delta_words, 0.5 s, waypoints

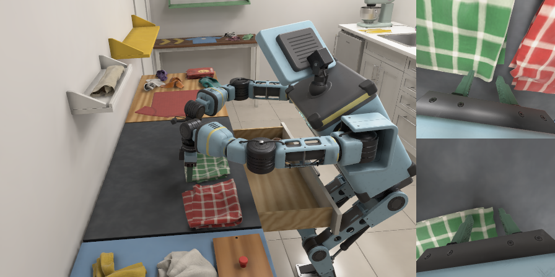R -125 775 1368, -21 98 2, -7 -3 100, 57. L -109 772 1157, -11 99 -1, 7 0 -100, 50. Base. Camera 1600, -2 46 89, 100 4 0

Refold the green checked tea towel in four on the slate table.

R left 1 down 4 near 8 tipaway 0 L left 1 down 7 near 1
